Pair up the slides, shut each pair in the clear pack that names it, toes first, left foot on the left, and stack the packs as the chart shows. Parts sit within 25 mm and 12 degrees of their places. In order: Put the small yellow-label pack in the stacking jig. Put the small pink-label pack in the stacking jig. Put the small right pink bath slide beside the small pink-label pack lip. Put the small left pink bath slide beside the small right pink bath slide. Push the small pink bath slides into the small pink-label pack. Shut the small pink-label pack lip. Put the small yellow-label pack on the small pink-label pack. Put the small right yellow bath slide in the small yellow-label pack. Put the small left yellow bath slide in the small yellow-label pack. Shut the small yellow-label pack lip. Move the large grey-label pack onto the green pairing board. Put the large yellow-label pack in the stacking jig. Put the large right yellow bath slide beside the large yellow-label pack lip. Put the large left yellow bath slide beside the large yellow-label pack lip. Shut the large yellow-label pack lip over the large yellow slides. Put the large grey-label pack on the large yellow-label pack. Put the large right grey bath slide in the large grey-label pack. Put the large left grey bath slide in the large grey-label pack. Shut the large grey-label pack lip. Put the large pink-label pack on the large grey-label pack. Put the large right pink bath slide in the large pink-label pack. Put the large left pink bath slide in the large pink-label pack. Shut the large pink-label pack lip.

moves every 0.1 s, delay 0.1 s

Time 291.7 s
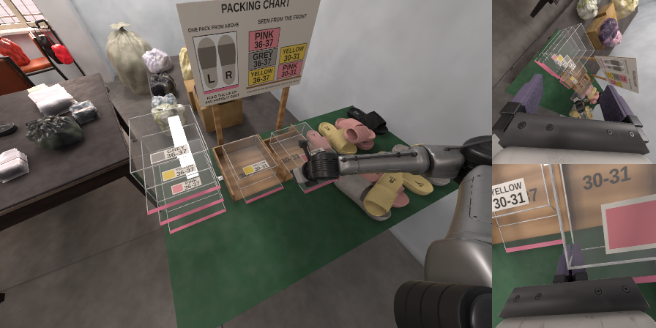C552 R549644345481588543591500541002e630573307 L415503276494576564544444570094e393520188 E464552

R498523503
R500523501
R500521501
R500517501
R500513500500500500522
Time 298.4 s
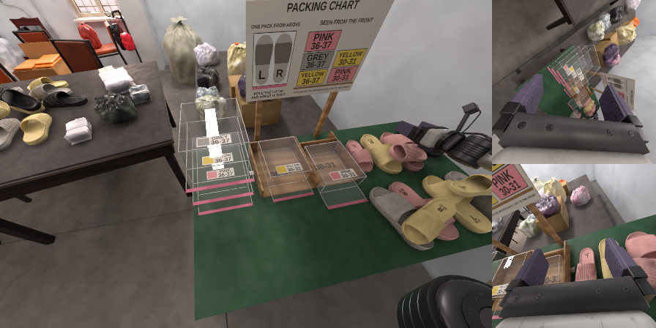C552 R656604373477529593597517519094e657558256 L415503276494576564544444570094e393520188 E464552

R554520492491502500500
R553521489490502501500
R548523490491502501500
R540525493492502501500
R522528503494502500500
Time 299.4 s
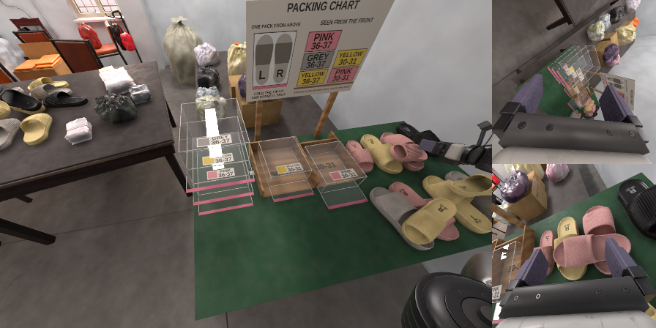C552 R687626372479547586597522511094e651566277 L415503276494576564545444570094e393520188 E464552

hold
hold
R498503502
R497507506
R496514511499500500500
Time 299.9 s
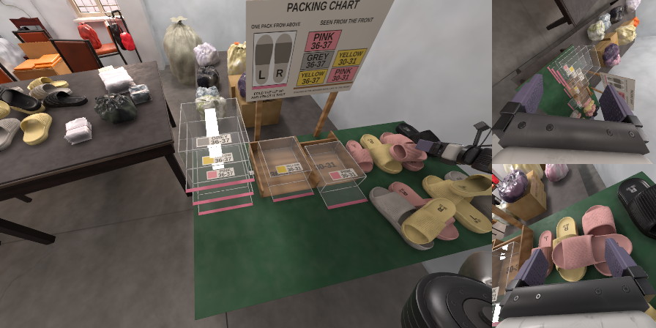C552 R686628374480547586597522511094e651567278 L415503276494576564544444570094e393520188 E464552

R494519514
R493520515499501500500
R494518514
R496516512
R496514511
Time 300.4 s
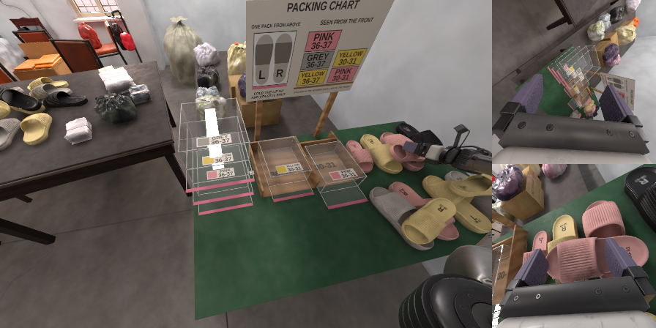C552 R683637380480548585597522510094e647573286 L415503276494576564544444570094e393520188 E464552

R498508507
R499503502
hold
R501500499500500500460
R500500500500500500460
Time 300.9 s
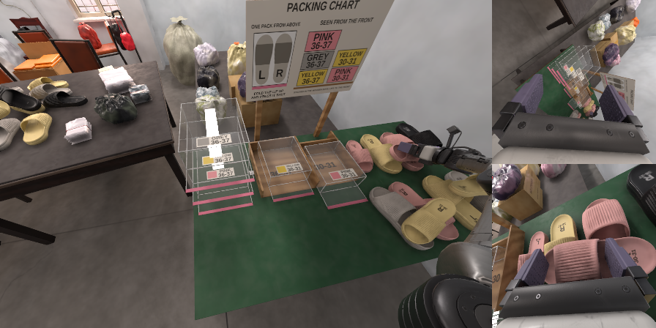C552 R682640383480548586597522510094e643576292 L415503276494576564544444570094e393520188 E464552

R499500501500500500460
R500500500500500500460
R500500500500500500460
R500500500500500500460
R500500500500500500490
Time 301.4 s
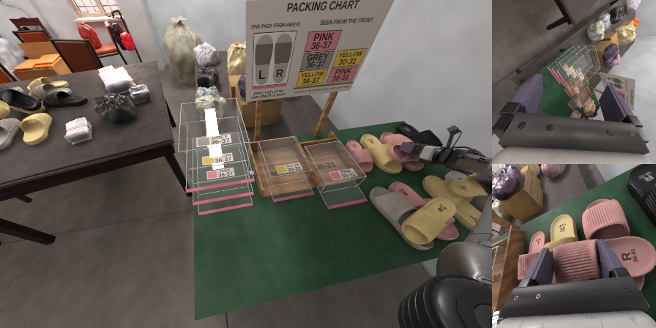C552 R682639383480548586597522510069e643576292 L415503276494576564544444570094e393520188 E464552

R499501500500500500490
R499502500500500499490
hold
hold
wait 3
R500489499499500500500
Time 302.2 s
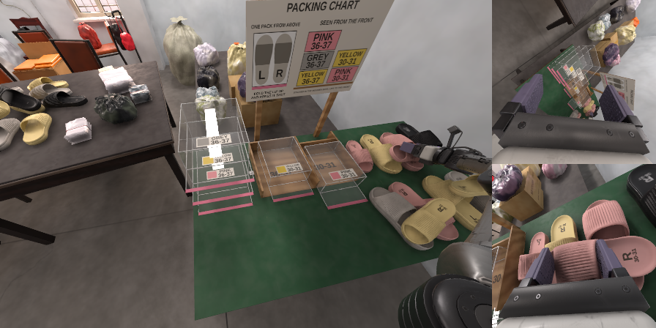C552 R682639383480547586597522510069e643576292 L415503276494576564544444570094e393520188 E464552

R501474499
R501460499499501499500
R495452500499502501500
R483452499498508504500
R470460497496514507500
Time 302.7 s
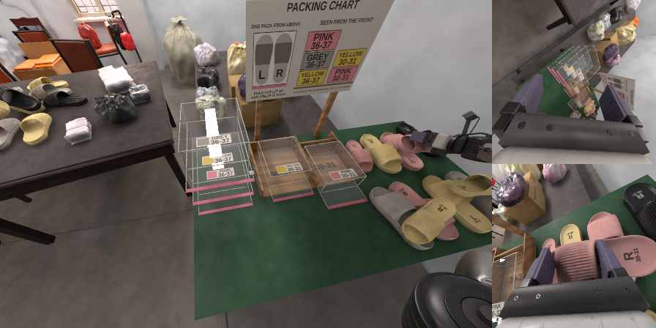C552 R679619382485550585597525503068e650562278 L415503276494576565544444570094e393520188 E464552

R458472492495519510500
R452486486494522512500
R450499478492524511500
R451509472491524510500
R454515467490524509500
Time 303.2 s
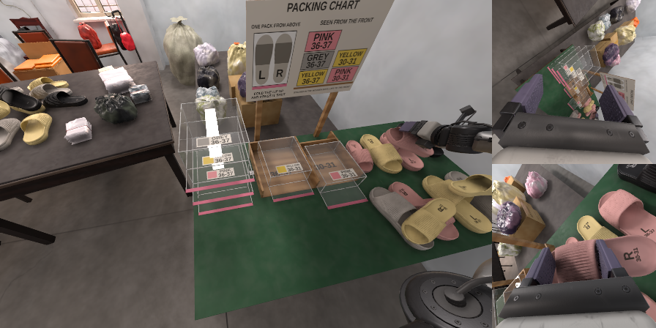C552 R655613373510560580583539460068e648539269 L415503276494576564544444570094e393520188 E464552

R457517463489525508500
R461518459488525505500
R464519455488524503500
R468519452487524501500
R471518450487525498500
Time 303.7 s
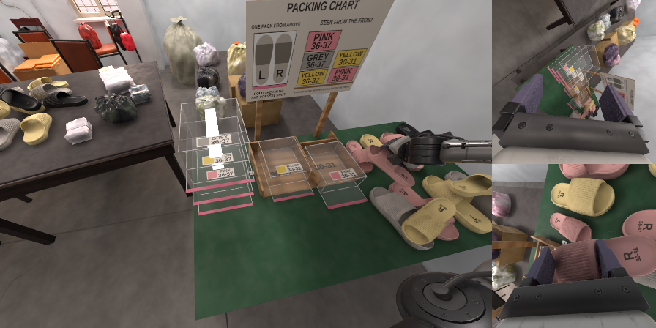C552 R635621352534574558555535424068e645532270 L415503276494576564545444570094e393520188 E464552

R474517448487525493500
R478518447487524489500
R483526452489520486500
R488532462491514486500
R493528474494509489500
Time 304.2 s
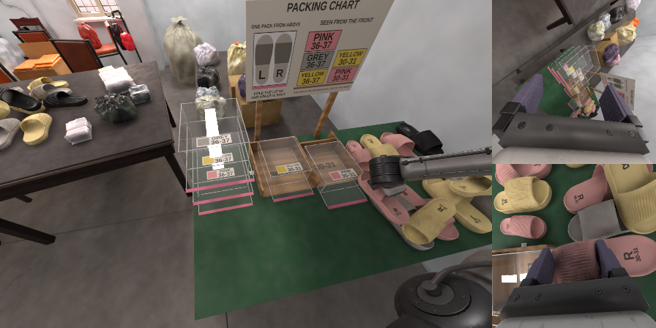C552 R623633324567572521521508403068e642542286 L415503276494576564545444570094e393520188 E464552

R497520484496506493500
R499511493
R500504498499501499500
hold
hold
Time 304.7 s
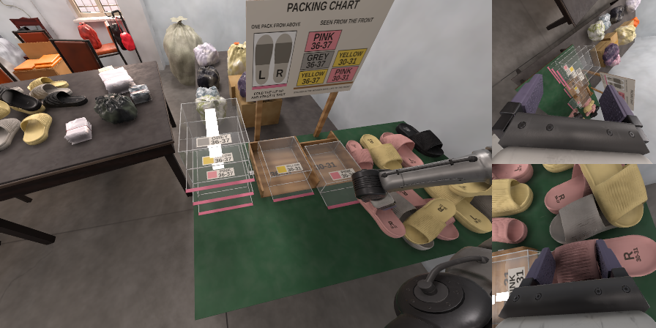C552 R622638320572568514516503401068e641549290 L415503276494576564545444570094e393520188 E464552

R499504502
R499510504
R499518508
R498525511
R498524513500499499500
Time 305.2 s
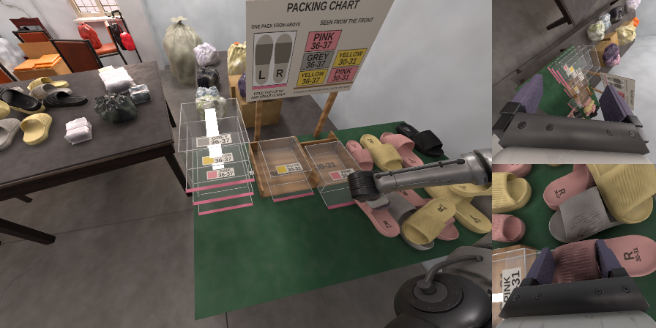C552 R621646323572568514516503401068e641557293 L415503276494576564544444570094e393520188 E464552

R498519513
R497514514
R497511513500500500510
R498506508
hold
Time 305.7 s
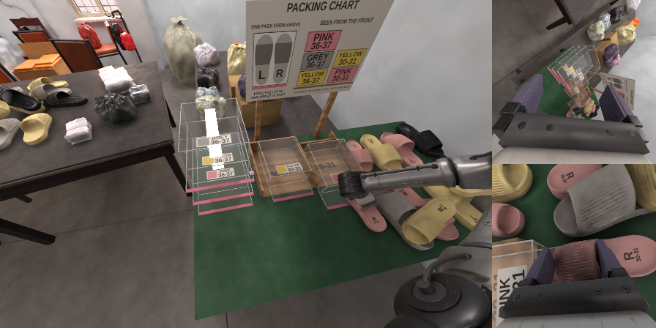C552 R620653329573567515517503401071e640566296 L415503276494576564545444570094e393520188 E464552

R500502500500500500500
hold
hold
hold
R499494499
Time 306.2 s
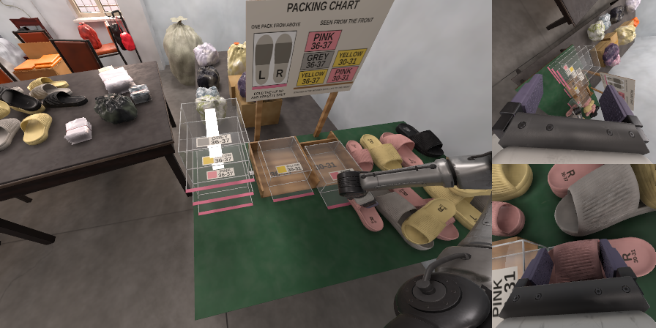C552 R620653330573567515517503401078e640566296 L415503276494576564544444570094e393520188 E464552

R497486497
R494475496
R492467496500500500506
R496467501500501500500
R501473511500503502516
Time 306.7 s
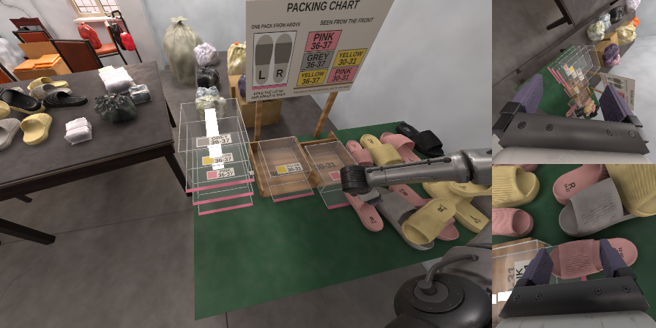C552 R617640328573567515516504401078e641557294 L415503276494576564545444570094e393520188 E464552

R510488528498506505500
R518500544495508508500
R520503552491508512500
R520500554489506517500
R520495553490505523500
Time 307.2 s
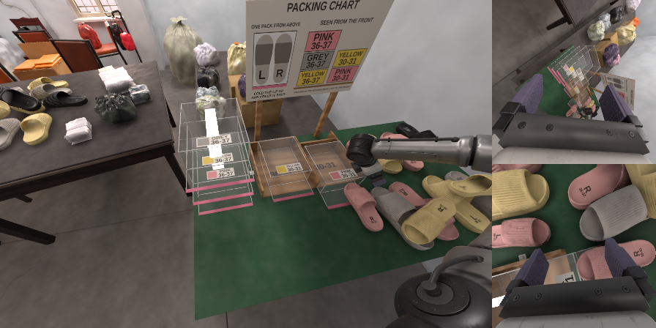C552 R624637348562578499504495400094e641559294 L415503276494576564544444570094e393520188 E464552

R520492552493504527500
R522489550499503530500
R524488547505502531500
R523493538509501526500
R519504529510501519500
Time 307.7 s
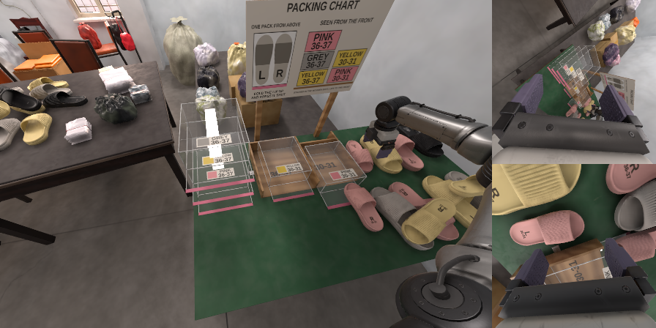C552 R638632376510599494503494400094e638569299 L415503276494576564544444570094e393520188 E464552

R510520516507501511500
R502533506
R500530501
R500520499
R500509500
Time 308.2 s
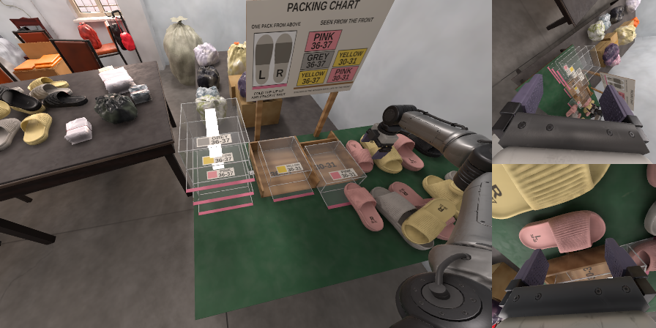C552 R640644380500600500502500400094e635576302 L415503276494576564545444570094e394520188 E464552

hold
R500500500
hold
R500501500
R500505500
R499511500
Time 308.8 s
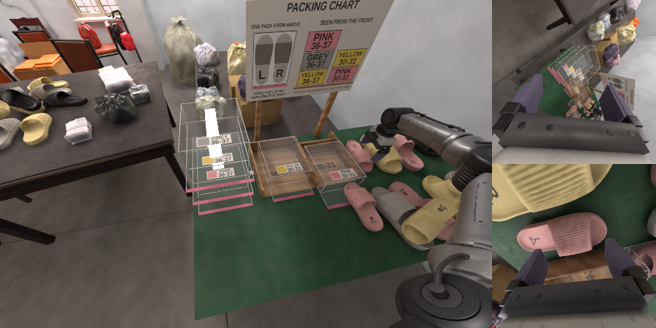C552 R640645381500600501502501400094e635577302 L415503276494576564544444570094e393520188 E464552

R499519500
R499524500499501500500
R499524500
R500520500
R500512500
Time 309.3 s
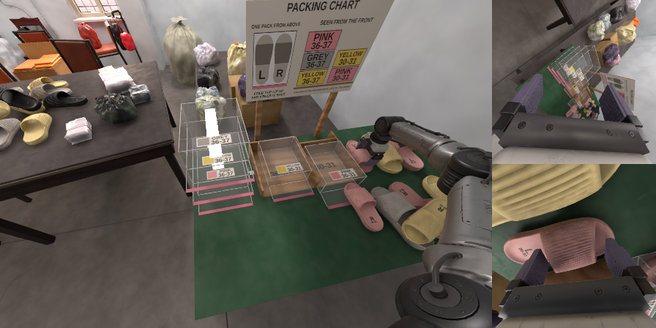C552 R640657381500600499502499400094e632584304 L415503276494576564545444570094e393520188 E464552

hold
hold
R501499500500500500460
R500500500500500500460
R500500500500500500460
R500500500500500500460
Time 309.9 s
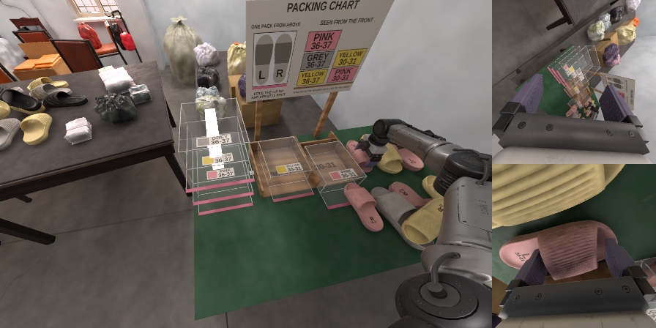C552 R640658381500600500501500400090e632585304 L415503276494576564544444570094e393520188 E464552

R500500500500500500460
R500500500500500500460
R500500500500500500490
R500500500500500500490
R500500500500500500490
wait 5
R500486501501499500500
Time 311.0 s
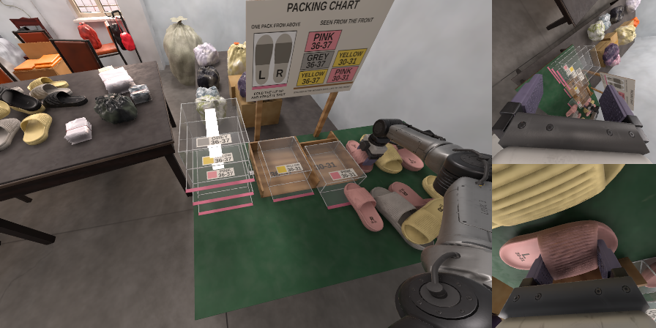C552 R640658381500600500501500400068e632585304 L415503276494576564544444570094e393520188 E464552

R499471501
R500458501501501500500
R498452499500503500500
R492449492500509499500
R485451485501517498500
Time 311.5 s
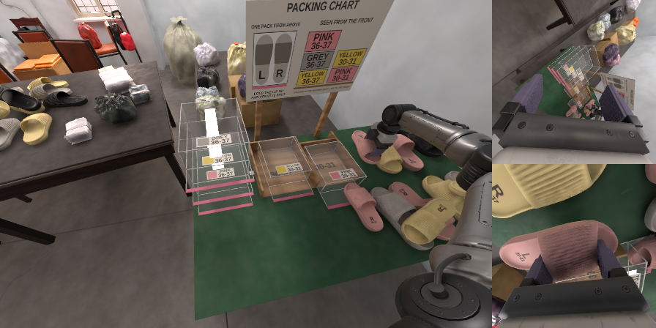C552 R638636379501600501496501400068e637571299 L415503276494576564544444570094e393520188 E464552

R480455479502524497500e514460478
R476460475502528497500e512465477
R474468471503530497500e510468478
R474477469503531498500e507470479
R475485469504533499500
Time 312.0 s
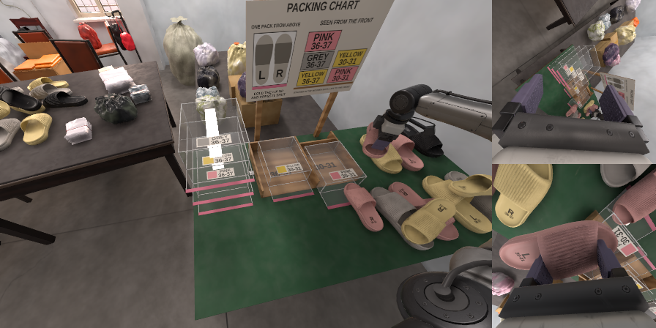C552 R625616366509600504447508416068e644551287 L415503276494576564544444570094e393520188 E464552

R476490469504533499500
R477494469504533500500
R478497469504533500500
R480499469505533501500
R481501470505533502500
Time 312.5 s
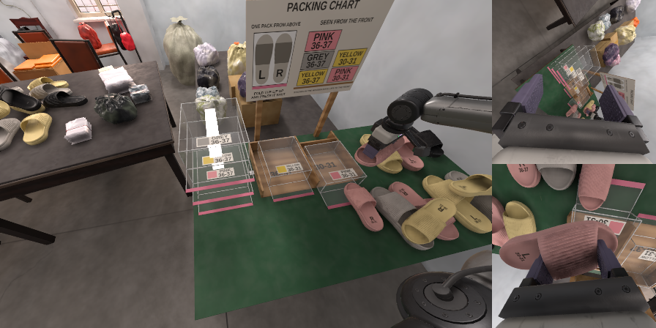C552 R613612349513599506408515464068e644539278 L415503276494576564545444570094e394520188 E464552

R483503472504533502500
R484505473504533502500
R485507474504533503500
R487508475503533504500
R488509476503533504500
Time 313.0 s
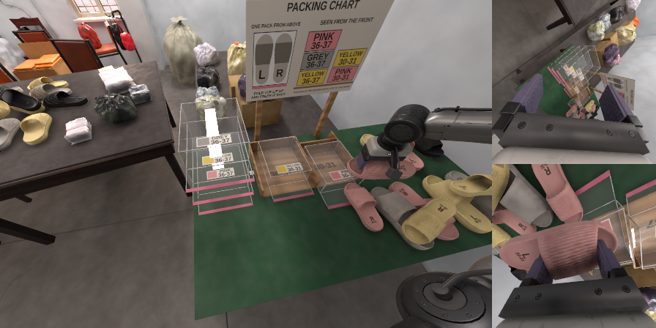C552 R606615335513599506403512520068e644534274 L415503276494576564545444570094e394520188 E464552

R489511478502533504500
R490512480502533504500
R491514481502533505500
R492520482501533505500
R492526482500533505500
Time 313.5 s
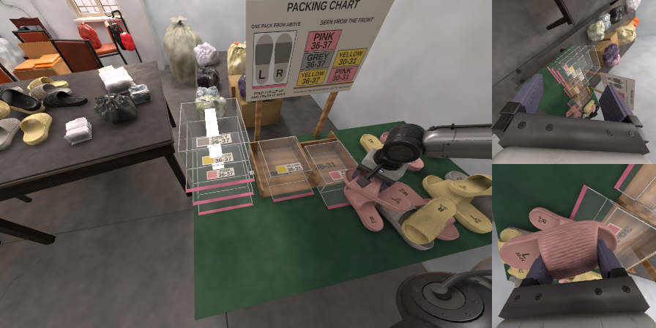C552 R600622324508600504432503574068e644531272 L415503276494576564544444570094e394520188 E464552

R491534482499531505500
R491539483499528505500
R493533487499522504500
R496522492499514502500
R498510496499506501500
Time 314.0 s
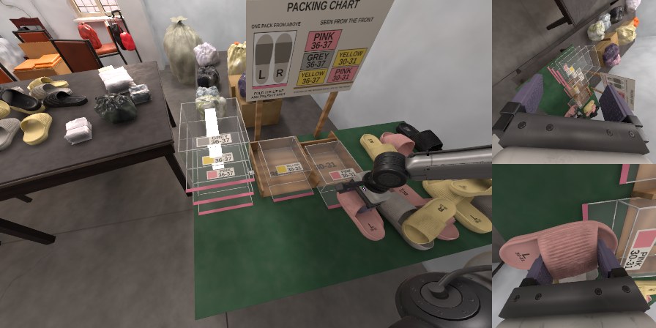C552 R596640315500600500476500597068e644538278 L415503276494576564544444570094e394520188 E464552

R499502499500502500500
hold
R501500500
hold
R500504502
R500510504
